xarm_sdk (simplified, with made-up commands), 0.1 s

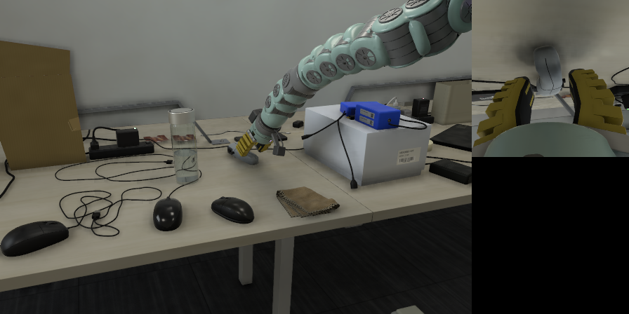R 722 143 48, 61 8 -79, -13 99 0, 42. Camera -242 732 437, 82 -46 -35, -49 -87 0
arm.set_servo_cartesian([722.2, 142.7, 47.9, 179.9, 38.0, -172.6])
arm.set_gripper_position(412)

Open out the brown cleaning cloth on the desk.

arm.set_servo_cartesian([722.2, 142.6, 73.9, 180.0, 38.0, -172.5])
arm.set_gripper_position(398)
